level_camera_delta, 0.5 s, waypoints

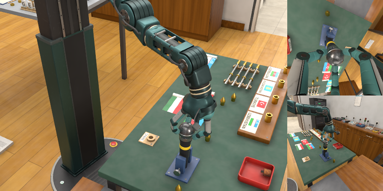R 131 693 792, -21 96 18, -72 -28 64, 49, tips 0 -33 153, 28 16 153, -28 16 152. Camera 870, 0 58 81, 100 1 0

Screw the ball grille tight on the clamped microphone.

R500500502501411500511t500494500i505503500m495503500
